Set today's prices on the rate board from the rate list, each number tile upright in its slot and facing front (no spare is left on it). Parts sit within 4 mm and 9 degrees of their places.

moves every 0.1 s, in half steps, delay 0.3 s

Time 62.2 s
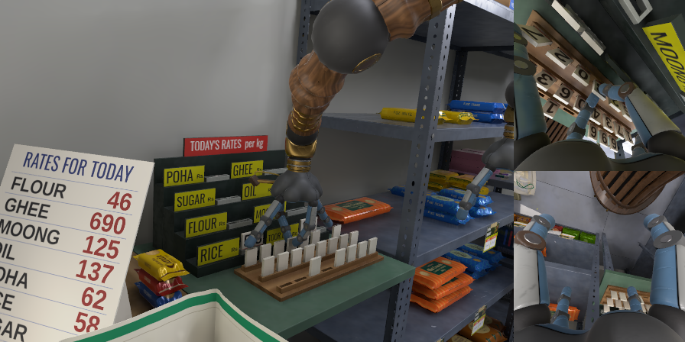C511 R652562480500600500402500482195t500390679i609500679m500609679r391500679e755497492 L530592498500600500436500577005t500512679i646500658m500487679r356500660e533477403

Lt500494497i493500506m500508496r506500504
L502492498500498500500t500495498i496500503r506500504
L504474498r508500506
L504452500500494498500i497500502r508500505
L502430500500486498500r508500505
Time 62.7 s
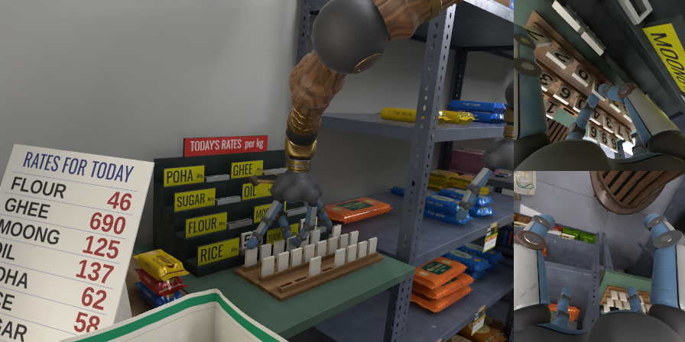C511 R652562480500600500402500482195t500390679i609500679m500609679r391500679e755497492 L530592498500600500436500577003t500511679i639500663m500488678r360500663e533477403

L504422500500474500500r506500504
L516436506500454500500
L526454513500436500500
L532470519500424500500
L535480521500418500500
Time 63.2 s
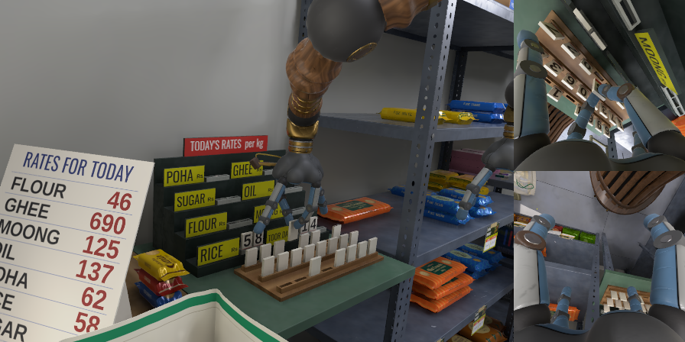C511 R652562480500600500402500482195t500390679i609500679m500609679r391500679e755497492 L531579498500600500427500569003t500511679i631500670m500488679r371500670e530473399

L535486523498416500500e527536523
L535488523498414500500e529538527
L535490525500414500500e533542525
L535492525500416500500e537544525
L535494527500416500500e541542529
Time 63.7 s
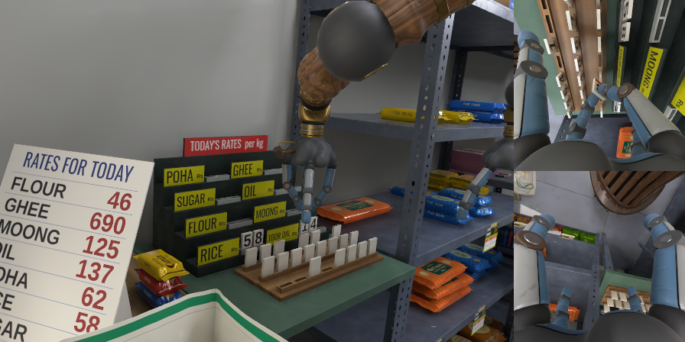C511 R652562480500600500402500482195t500390679i609500679m500609679r391500679e755496492 L538571503500600500400500504003t500511679i631500670m500488679r372500671e535481400

L533496527500414502500e543540531
L533498527500414502500e545540533
L533500527500416500500e545538533
L531504529500416500500e545536537
L529506531500414502500e545532539
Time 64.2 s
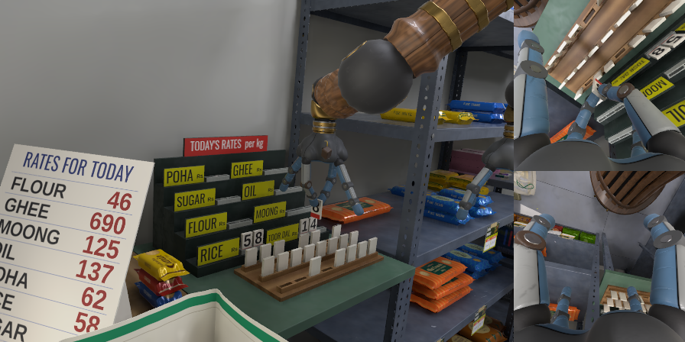C511 R652562480500600500402500482195t500390679i609500679m500609679r391500679e755496492 L547569511500600500429500429003t500511679i631500670m500488679r373500671e546493406

L527508531500414502500e547528539
L525510533500414502500e545524539
L523514537502418502500e541518543
L519520543502424502500e535510547
L511536554502442502500e522496561
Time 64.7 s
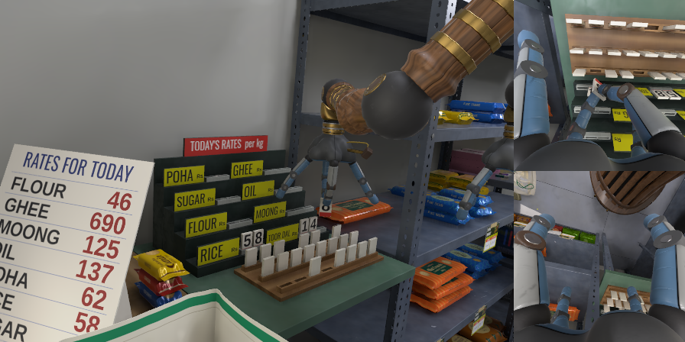C511 R652562480500600500402500482195t500390679i609500679m500609679r391500679e755497492 L554571519500600499504499400003t500511679i631500670m500488679r373500671e559503415

L500550562502462502500
L491544552502480500500
L487530534502492500500
L492514514
L498500502
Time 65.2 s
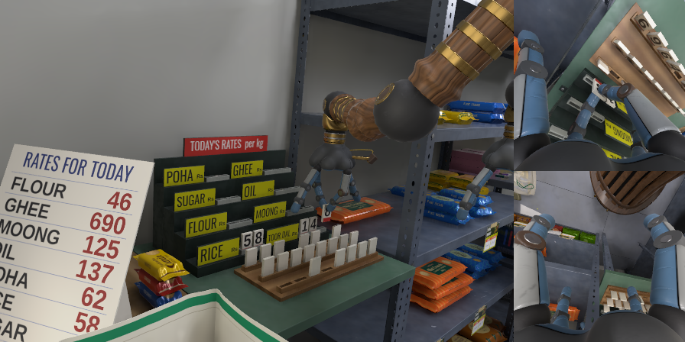C511 R652562480500600500402500482195t500390679i609500679m500609679r391500679e755497492 L558580533500600499562499421003t500511679i631500670m500488679r373500671e567504430

hold
hold
hold
L500502500
L502504500
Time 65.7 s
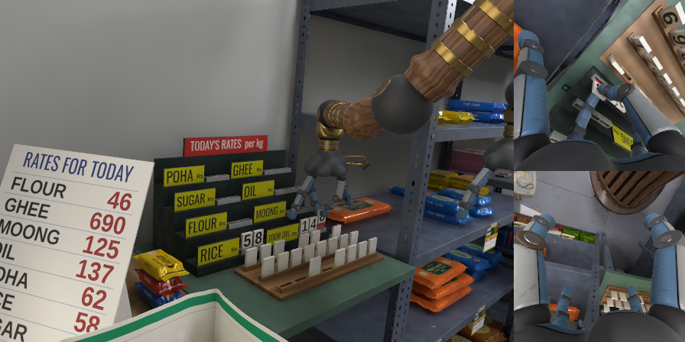C511 R652562480500600500402500482195t500390679i609500679m500609679r391500679e755497492 L556584538500600499565499424003t500511679i631500670m500488679r373500671e567502434

L502506498498500500500
L502508498
L502508498
L502508498
hold
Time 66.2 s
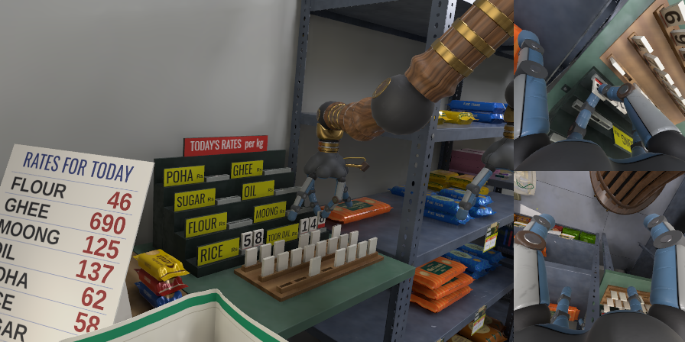C511 R652562480500600500402500482195t500390679i609500679m500609679r391500679e755497492 L556586538500600499565499424003t500511679i631500670m500488679r373500671e567502435

hold
hold
Lt500497498i502500498m500504498
Lt500501500i501500500m500501500
Lm500499500
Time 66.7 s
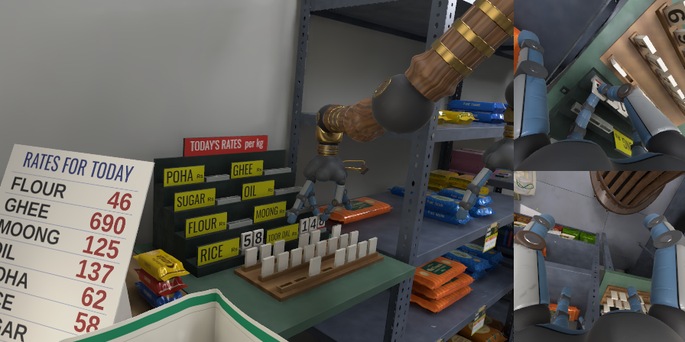C511 R652562480500600500402500482195t500390679i609500679m500609679r391500679e755497492 L556587538500600498565499424003t500511679i631500670m500488679r373500671e568502436

Lt500502500i502500499m500498500
Lt500502500m500497500
Lt500503500m500497500
Li503500498r496500497
Li509500493m500499500r489500492
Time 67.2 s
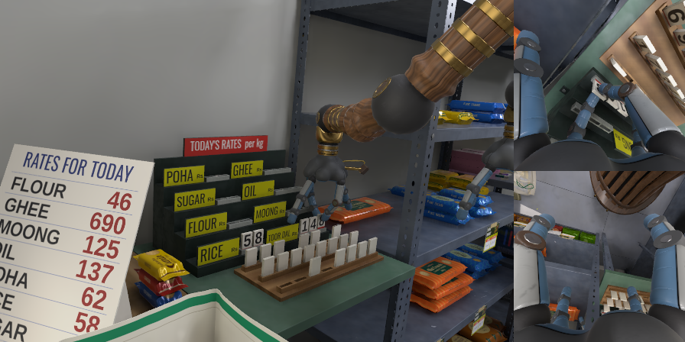C511 R652562480500600500402500482195t500390679i609500679m500609679r391500679e755497492 L556587538500600499565499424007t500513679i631500670m500487679r373500671e568502436

Li509500493r486500490
Lt500500499i510500492r488500491
L502486496500502500500t500503499i509500492m500498499r491500493
L502464494500508500500i508500493
L502450484502520500500t500502500m500498500
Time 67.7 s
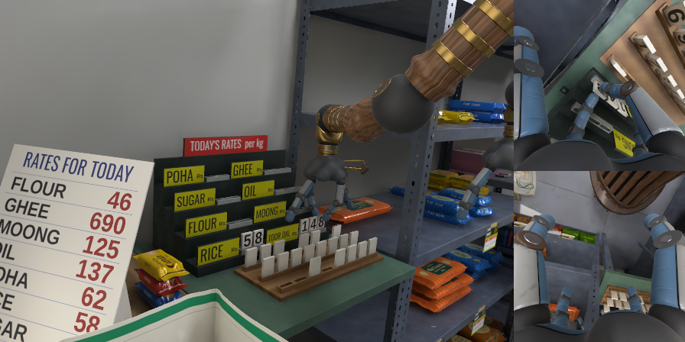C511 R652562480500600500402500482195t500390679i609500679m500609679r391500679e755497492 L556587538500600499565499424011t500515679i637500666m500484679r362500664e568502436

L505448466500536498500r498500498e477498469
L505460454500552498500i505500496e473496461
L503474454500568498500r499500499e473494463
L503486454498580500500i503500497e473492465
L503492456498584500500i501500499e469488467
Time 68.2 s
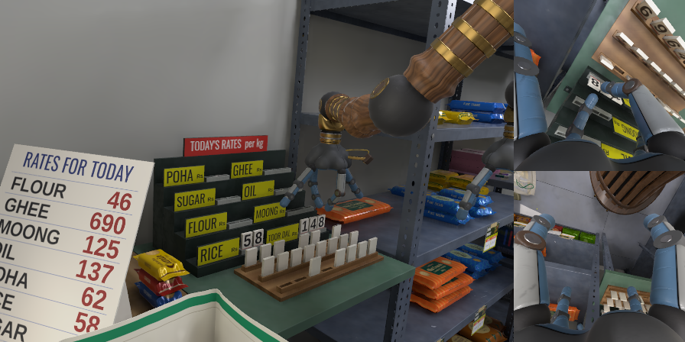C511 R652562480500600500402500482195t500390679i609500679m500609679r391500679e755497492 L556577533501600499547499412016t500518679i643500660m500482679r355500658e565502430

L505496456500584498500e467484467
L505498456500586498500e465480467
L503498456498586498500e465478469
L505500456498584498500e465476471
L503502456500584498500e463472471
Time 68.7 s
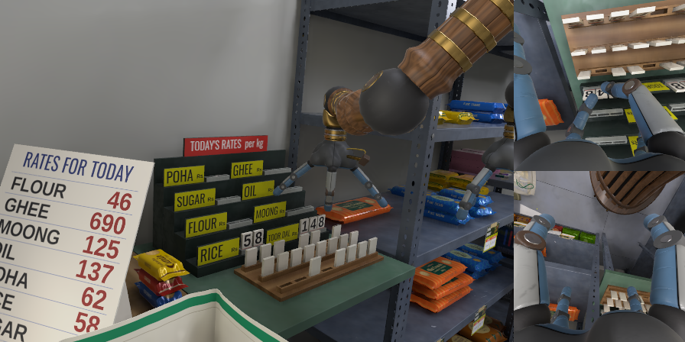C511 R652562480500600500402500482195t500390679i609500679m500609679r391500679e755497492 L556575521500600500473500404016t500518679i646500657m500482679r354500657e557501418

L503504456500584500500e461468471
L503504456500584500500
L505504456500586498500
L503506456498586498500
L503506456498584500500
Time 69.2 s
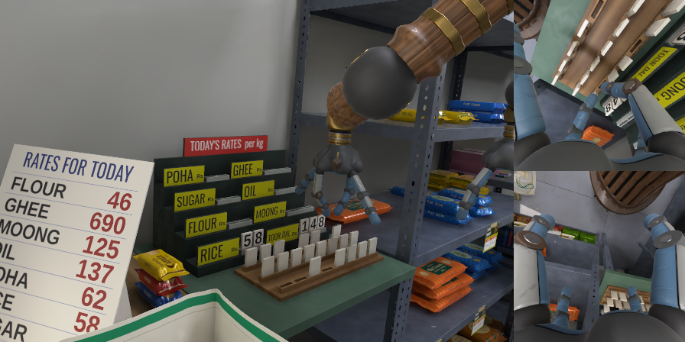C511 R652562480500600500402500482195t500390679i609500679m500609679r391500679e755497492 L557576510500600500411500455016t500518679i646500657m500482679r354500657e547494407

L503506458500584500500
L505508458500584498500
L505512450500580498500
L504518438500570500500
L506524434500554500500
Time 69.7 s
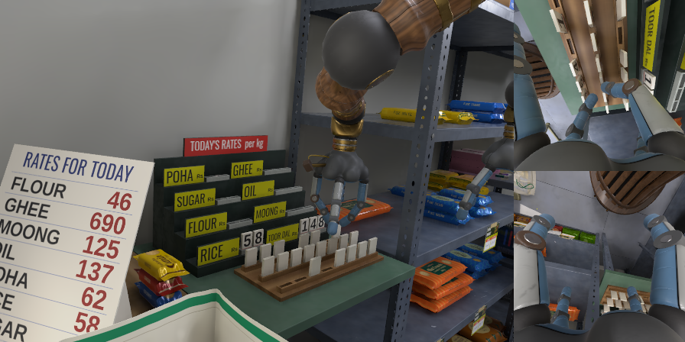C511 R652562480500600500402500482195t500390679i609500679m500609679r391500679e755497492 L558578498500600500406500535016t500518679i646500657m500482679r354500657e537483400

L504528442500532498500
L503522462500514498500
L502510484
L502500496
hold
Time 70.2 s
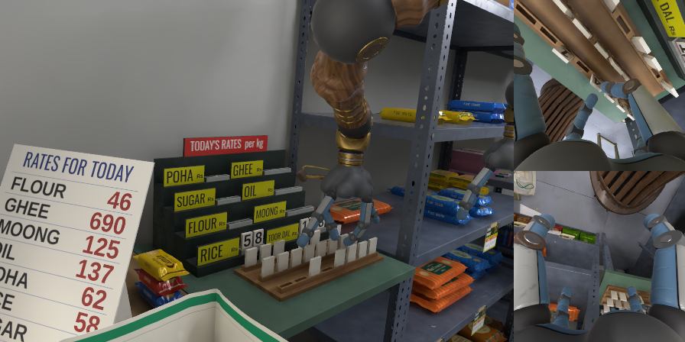C511 R652562480500600500402500482195t500390679i609500679m500609679r391500679e755497492 L558585483500600500435500576016t500518679i646500657m500482679r354500657e531475391

hold
L502514498
L502530498m500501500
L502530498t500497498i497500503m500506497r503500502
L502520498t500498500i499500500m500503500r500500501
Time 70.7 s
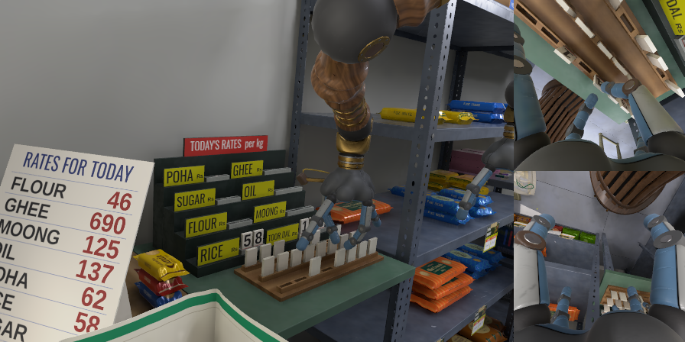C511 R652562480500600500402500482195t500390679i609500679m500609679r391500679e755497492 L558586482500600500435500576016t500518679i646500657m500482679r354500657e531475390

L504510498500500502500t500496500m500505500
L504502500r498500499
Lt500496500i503500497m500505500
Lt500496501m500505500
Lt500496500m500505500
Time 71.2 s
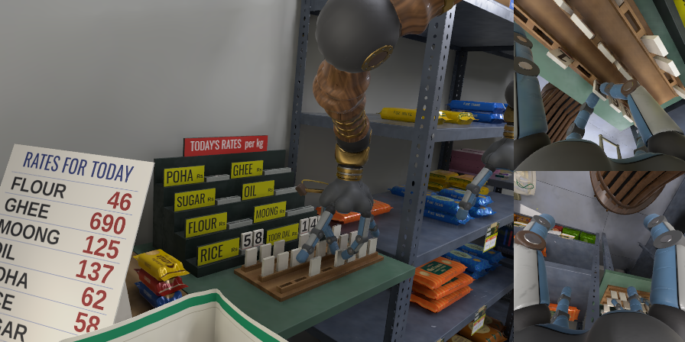C511 R652562480500600500402500482195t500390679i609500679m500609679r391500679e755497492 L558592482500600500435500576009t500515678i642500661m500486679r354500658e533478391

Lt500499498m500504497r501500501
Lt500497497i501500499m500507495r504500504
L502498498t500497497i498500502r507500506
Lt500494498i496500503m500507497r508500507
L502492498i497500502r506500505
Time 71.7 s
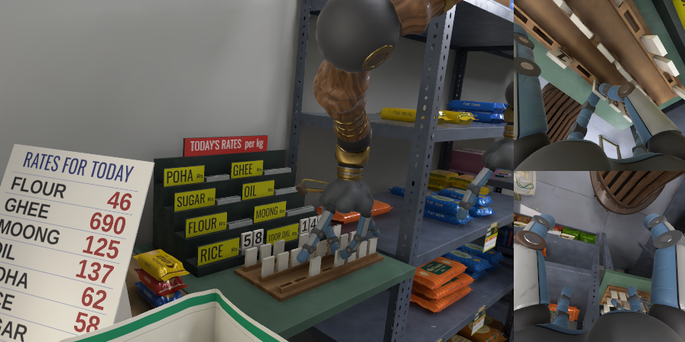C511 R652562480500600500402500482195t500390679i609500679m500609679r391500679e755497492 L558592482500600500435500576004t500513679i641500662m500489680r354500658e533478391

L502474498i497500502r506500504
L498456500500498500500i496500503m500508496
L480444503500490500500i494500504r502500502
L462444509500480500500r506500504
L450456513498460500500
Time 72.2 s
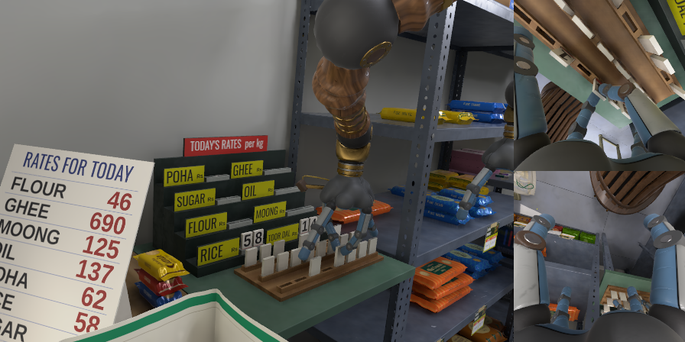C511 R652562480500600500402500482195t500390679i609500679m500609679r391500679e755497492 L558589482500600500435500576003t500512679i636500666m500489680r364500666e532476391

L452470513498442498500i497500502r504500503
L456478513500426500500i497500502r503500502
L460482511500418502500
L460484511500414502500r501500500
L460484511500414500500
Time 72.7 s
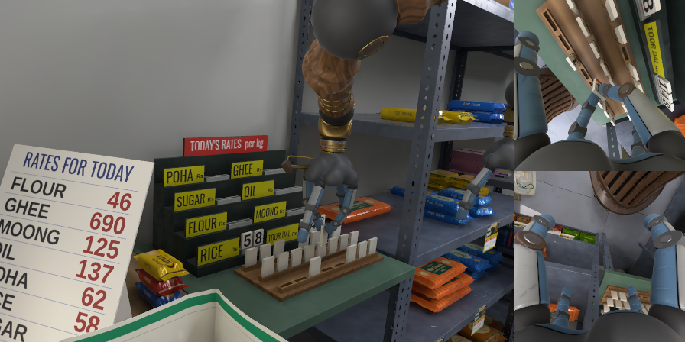C511 R652562480500600500402500482195t500390679i609500679m500609679r391500679e755497492 L547577485501600499412501548003t500512679i630500670m500489680r369500670e530474388

L458486511500414500500r501500500
L458488511500412502500r502500501
L460488511500412502500
L460488511500414502500
L460488511500414502500
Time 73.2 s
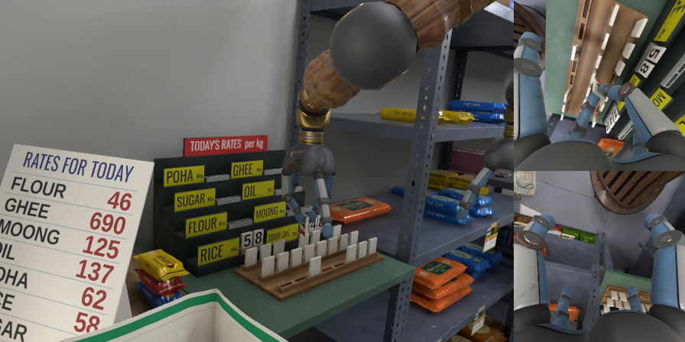C511 R652562480500600500402500482195t500390679i609500679m500609679r391500679e755497492 L535573489501600500405501467003t500512679i628500671m500489680r372500671e537483386

L458490511500414502500
L460490511500414502500
L460490513500412502500
L458490513500412502500e513512532
L458492513500412502500e509508534
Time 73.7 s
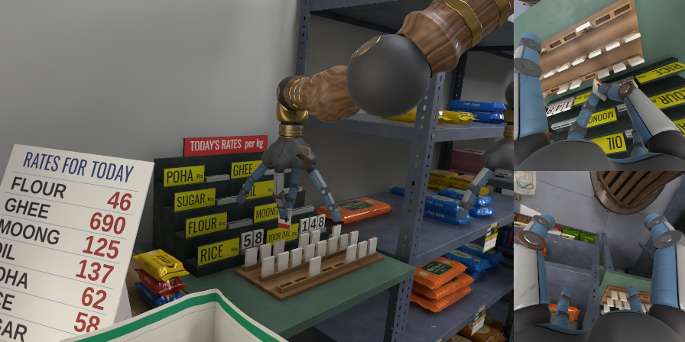C511 R652562480500600500402500482195t500390679i609500679m500609679r391500679e755497492 L522571492501600500461501408003t500512679i628500671m500489680r373500671e544492390

L452492513500414502500e505504538
L446494515500422502500e499498542
L427496522500442502500e485480552
L417500526500462502500e472464561
L431506524502480502500
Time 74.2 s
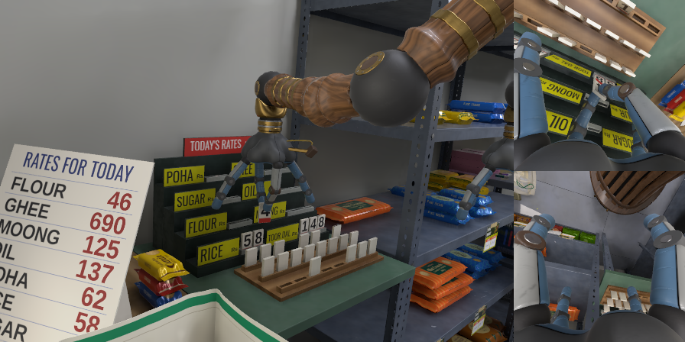C511 R652562480500600500402500482195t500390679i609500679m500609679r391500679e755497492 L509569496501600500542500409003t500512679i628500671m500489680r373500671e548496398

L456512517502492504500
L482506508
L496498500
hold
hold
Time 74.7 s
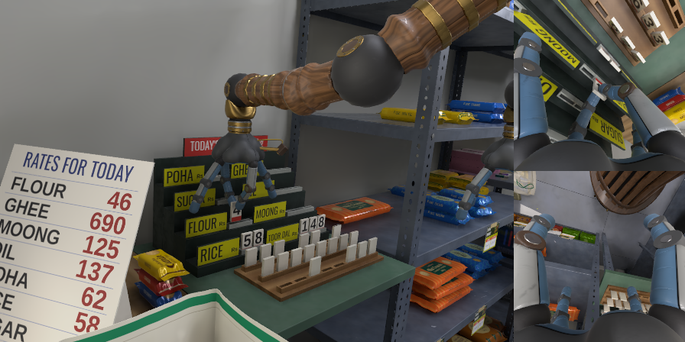C511 R652562480500600500402500482195t500390679i609500679m500609679r391500679e755497492 L492572502501600500565499424003t500512679i628500671m500489680r373500671e543489411

hold
L504500498500500500500
L504502498
L504506498
L502508498
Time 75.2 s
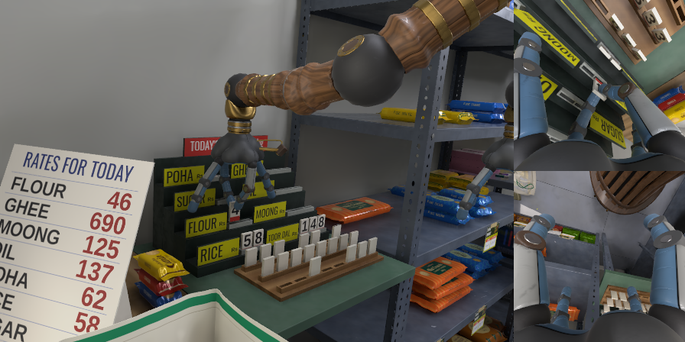C511 R652562480500600500402500482195t500390679i609500679m500609679r391500679e755497492 L492572502500600500565500424003t500512679i628500671m500489680r373500671e543489411

L502508498
L502506498
hold
L502498498
L502498498500498500500
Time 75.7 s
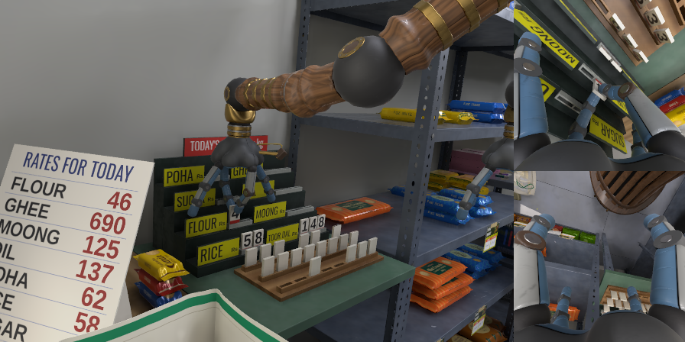C511 R652562480500600500402500482195t500390679i609500679m500609679r391500679e755497492 L492574502500600500565500424003t500512679i628500671m500489680r373500671e544490412

hold
L504496498
Lt500496498m500506497
Lt500499499m500502499
Lt500501500m500499500
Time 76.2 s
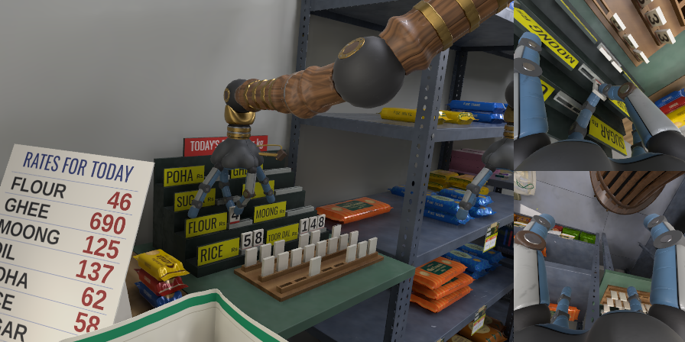C511 R652562480500600500402500482195t500390679i609500679m500609679r391500679e755497492 L492575502500600500565500424003t500512679i628500671m500489680r373500671e544490412

Lt500501500m500499500
Lt500502500m500498500
Lt500502500m500497500
Lt500503500m500496500
Lt500501500i507500496m500497500r493500496
Li512500491m500498499r487500491
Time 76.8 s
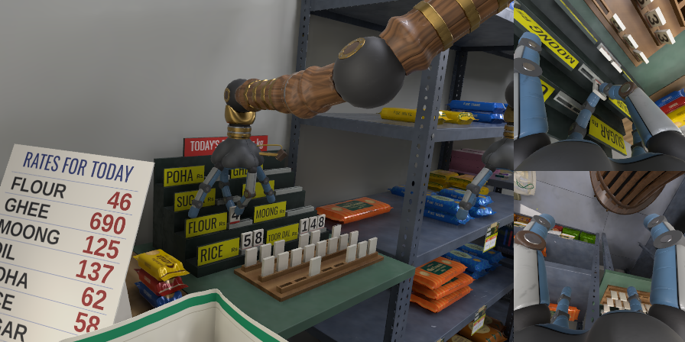C511 R652562480500600500402500482195t500390679i609500679m500609679r391500679e755497492 L492575502500600500565500424006t500514680i628500671m500488680r373500671e544490412

Li512500491r485500490
L502494498500502500500t500501499i506500495m500498499r488500491
L504474498500506500500t500502499r493500494
L508452494500512500500i506500495m500498500r496500497
L520442487500528500500
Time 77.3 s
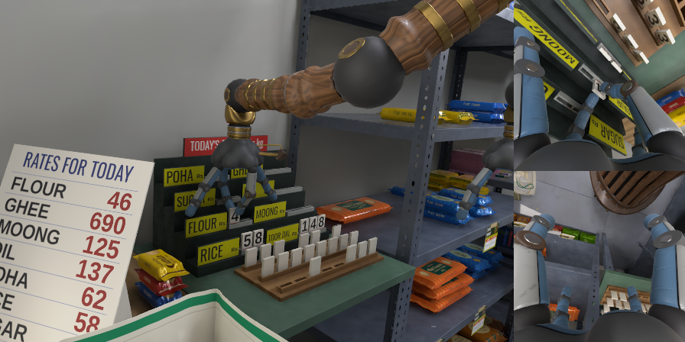C511 R652562480500600500402500482195t500390679i609500679m500609679r391500679e755497492 L492575502500600500565500424011t500516679i635500667m500485679r362500664e544490412

L533444479500544500500r495500496e487492464
L539460477500562500500i505500496r496500496e485490462
L539476475500576500500i505500496r498500498e487488466
L539486477498582498500i505500496e489488470
L539490477498584498500i505500495e487486472
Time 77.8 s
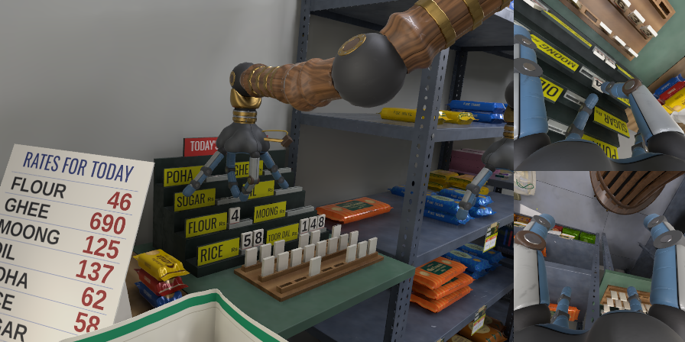C511 R652562480500600500402500482195t500390679i609500679m500609679r391500679e755497492 L496564500500600500548501412015t500517678i638500664m500482679r356500660e542489405

L541496477498586498500e487486470
L541500475500586498500e487484470
L541502475500586498500i505500496e487482472
L539506475500584498500i505500496e487480476
L539508477500584500500e485478478
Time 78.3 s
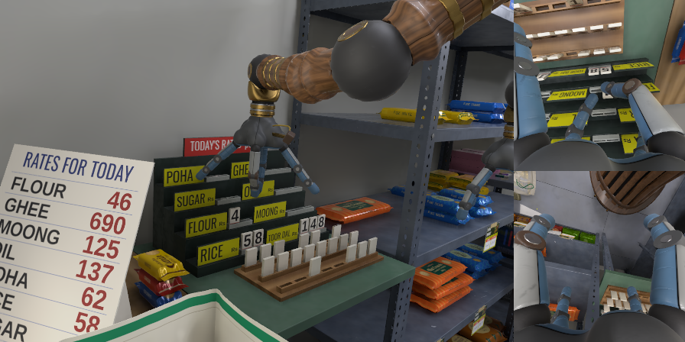C511 R652562480500600500402500482195t500390679i609500679m500609679r391500679e755497492 L506560494499600500472500404016t500517678i642500661m500482679r354500658e539487394

L539510477500586500500
L537514477498586498500
L535518477498584498500
L535520479500586500500
L535522481500586500500
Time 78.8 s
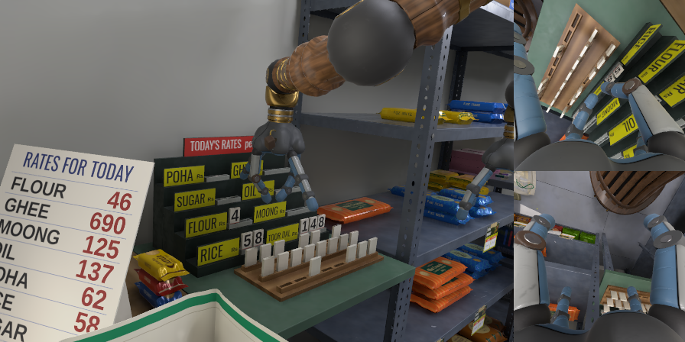C511 R652562480500600500402500482195t500390679i609500679m500609679r391500679e755497492 L516563488500600501411500455016t500517678i646500658m500482679r354500658e536481385

L531524481500584498500
L531530481500582498500
L531546481500574500500
L531560481500564500500
L522560487500542500500
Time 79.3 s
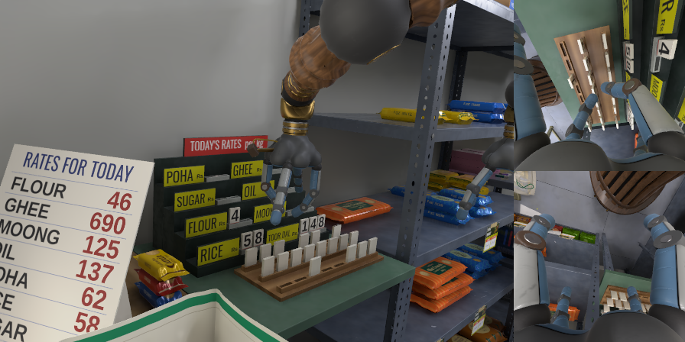C511 R652562480500600500402500482195t500390679i609500679m500609679r391500679e755497492 L525569483500600500406500535016t500517678i646500657m500482679r354500658e532475381

L512552492502522500500
L506530494
L504508496500502500500
L502498498500500500500
hold
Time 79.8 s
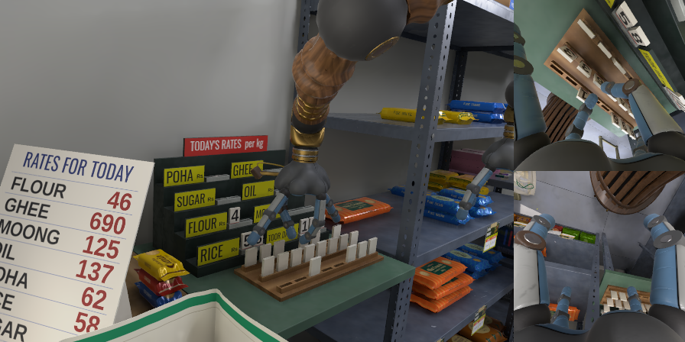C511 R652562480500600500402500482195t500390679i609500679m500609679r391500679e755497492 L531584479500600500435500576016t500517678i646500657m500482679r354500658e532475382

L502500498
L504514498
L504528498t500499500m500501500
L504528500t500498499i498500501m500504498r502500502
L502520500t500499500i499500500m500502500r500500499
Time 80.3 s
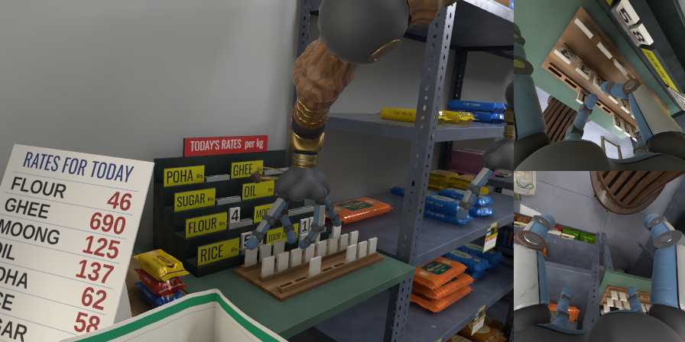C511 R652562480500600500402500482195t500390679i609500679m500609679r391500679e755497492 L531586479500600500436500577016t500517678i646500657m500482679r354500658e532475382

L500508498t500496501i500500499m500504501r500500499
Lt500497501i502500499m500503501r499500499
Lt500496500m500505500
Lt500494500m500506500
Lt500495500m500505500
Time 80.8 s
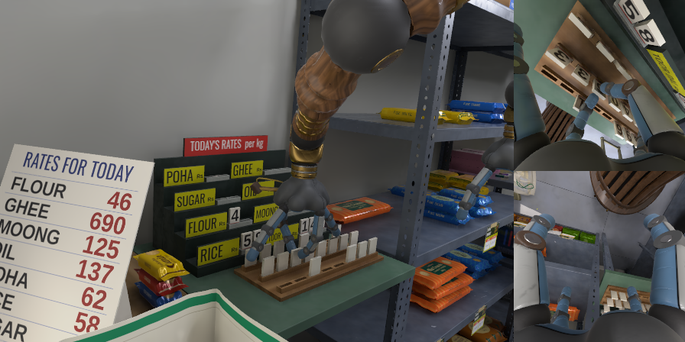C511 R652562480500600500402500482195t500390679i609500679m500609679r391500679e755497492 L531592479500600500436501577012t500516679i645500658m500485679r356500658e534478384

Lt500499499m500503498
Lt500497496i497500502m500508494r505500504
Li494500505r507500506
Lt500494497i493500506m500508496r508500506
L502494498500498500500t500494498i496500503m500507497r508500506
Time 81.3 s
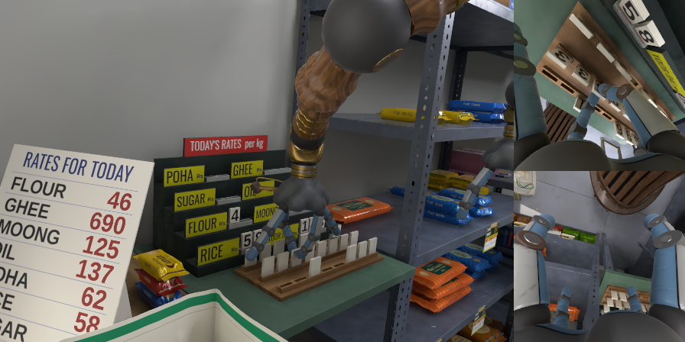C511 R652562480500600500402500482195t500390679i609500679m500609679r391500679e755497492 L531592479500600500436500577004t500511680i645500658m500488681r354500657e534478384

L502476498500496500500r508500506
L502456500500492500500i499500501m500508496r508500505
L498442504500480500500i497500502r508500505
L492440508500466500500i496500503r507500504
L488452510500448500500i498500501
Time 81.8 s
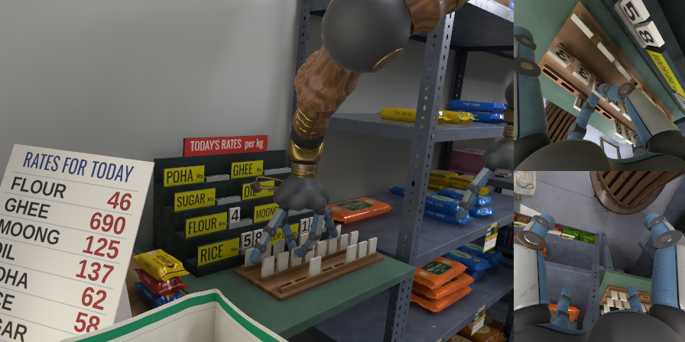C511 R652562480500600500402500482195t500390679i609500679m500609679r391500679e755497492 L531590479500600500435500576003t500511679i636500666m500489679r364500665e533477383

L488466512500434500500i498500501
L486476514500426500500
L484480516498422500500i496500502
L484482516498418500500
L484482518500418502500i496500503
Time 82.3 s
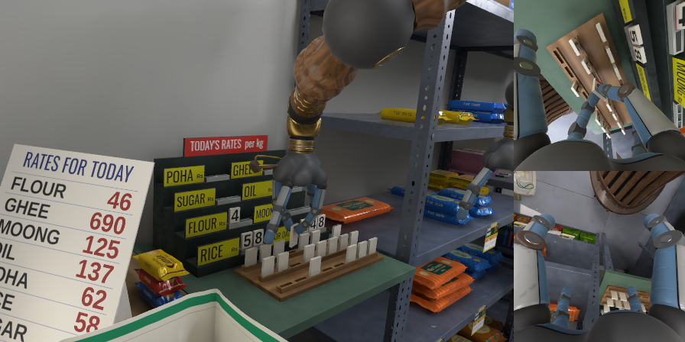C511 R652562480500600500402500482195t500390679i609500679m500609679r391500679e755497492 L528577481500600501411500545003t500511679i633500668m500489679r373500671e534478381

L482484518500418502500e517526520
L480486517500418500500
L480486517500420500500
L480488517500420502500i501500499
L481490520500418502500
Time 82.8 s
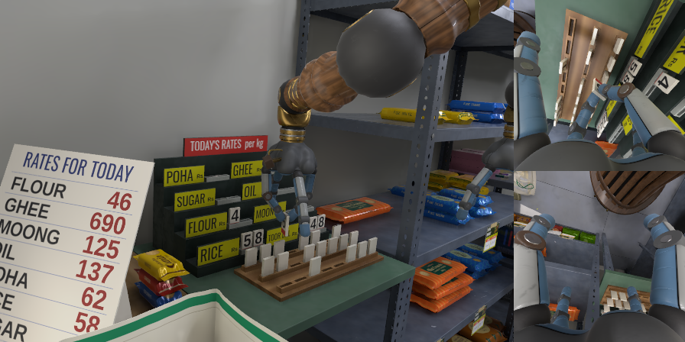C511 R652562480500600500402500482195t500390679i609500679m500609679r391500679e755497492 L523573486500600500405500469003t500511679i628500671m500489679r373500671e539486384

L482490518500418502500
L481490520500418502500i499500500e515516534
L477492519500418502500e513512536
L479494519500418502500e515512538
L479494519500418502500e513512538
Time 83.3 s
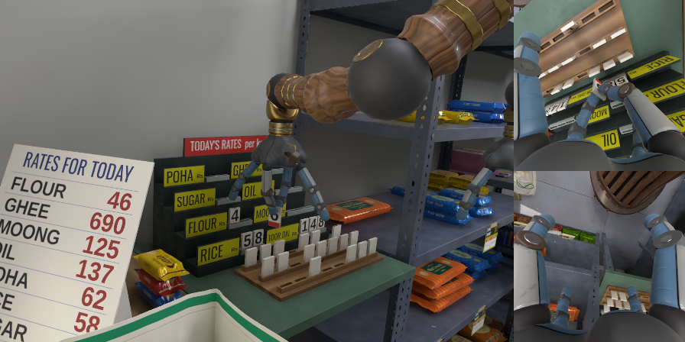C511 R652562480500600500402500482195t500390679i609500679m500609679r391500679e755497492 L517570492501600500455500411003t500511679i628500671m500489679r373500671e546494391

L477496519500420502500e511508540
L473496523500424502500e507502544
L465500535500440502500e495488556
L457504545502456502500e484476564
L459508541502474502500
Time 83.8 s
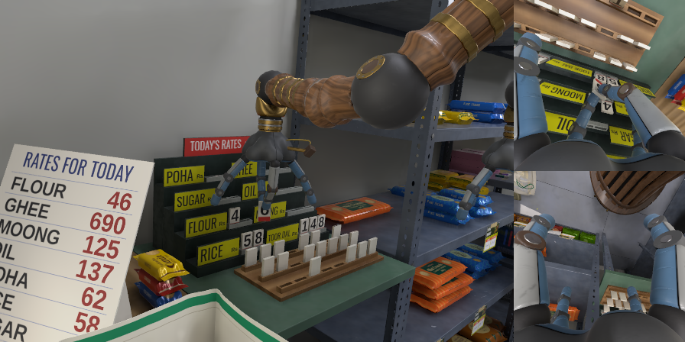C511 R652562480500600500402500482195t500390679i609500679m500609679r391500679e755497492 L510569498500600500532499405003t500511679i627500671m500489679r373500671e549497401

L471510527502488502500
L488506514502496502500
hold
hold
hold
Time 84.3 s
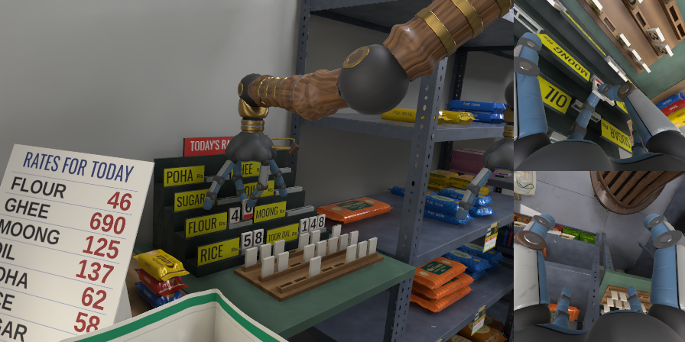C511 R652562480500600500402500482195t500390679i609500679m500609679r391500679e755497492 L500572508501600499565499424003t500511679i627500671m500489679r373500671e547492415

L502498498
L502500498
L502504498500502500500
L502506496
L504506496
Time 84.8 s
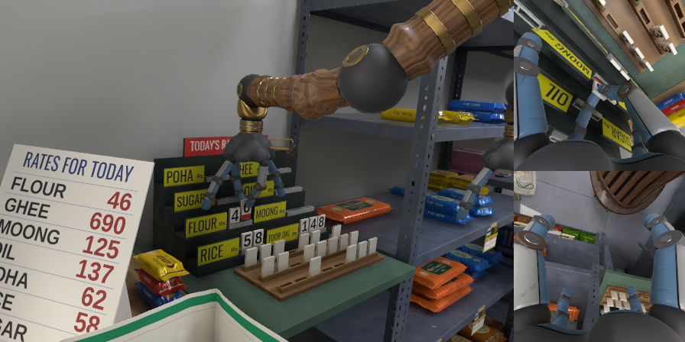C511 R652562480500600500402500482195t500390679i609500679m500609679r391500679e755497492 L499572508500600500565500424003t500511679i627500671m500489679r373500671e547492415

L504508498
L502508498
L502504498500500500500
hold
hold
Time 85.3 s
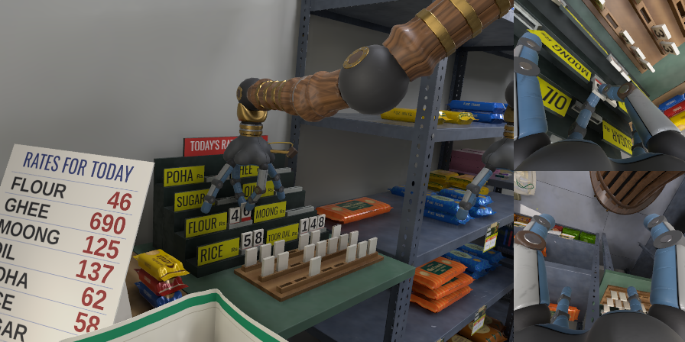C511 R652562480500600500402500482195t500390679i609500679m500609679r391500679e755497492 L499574508500600500564500423003t500511679i627500671m500489679r373500671e547492415

hold
Lt500498499m500504498
Lt500501500m500501500
Lm500499500
Lt500501500m500498500
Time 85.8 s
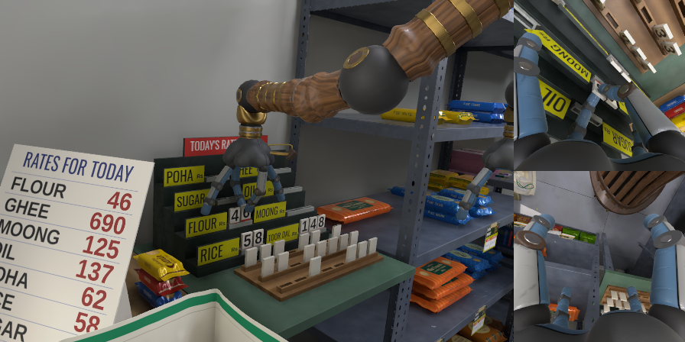C511 R652562480500600500402500482195t500390679i609500679m500609679r391500679e755497492 L499575508500600500564500423003t500511679i627500671m500489679r373500671e547493416

Lt500502499m500497499
Lt500503500m500497500
L502496498i501500499m500497500r499500499
Lt500501500i510500494m500498500r490500494
L504484498500502500500t500503500i513500491m500497500r486500491
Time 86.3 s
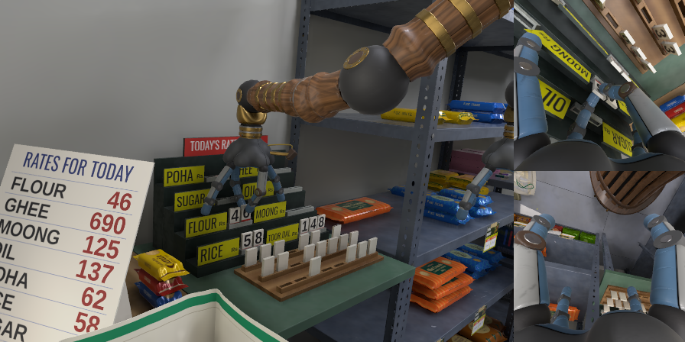C511 R652562480500600500402500482195t500390679i609500679m500609679r391500679e755497492 L499575508500600500564500423007t500513679i627500671m500487679r373500671e547493416

L504462496500506500500i514500490r485500490
L514448486500516500500t500502500i510500492m500498500r490500492
L531448469500532500500i507500494r494500495
L541460459500552500500r497500497e493502452
L541476459500568498500r498500498e489496454
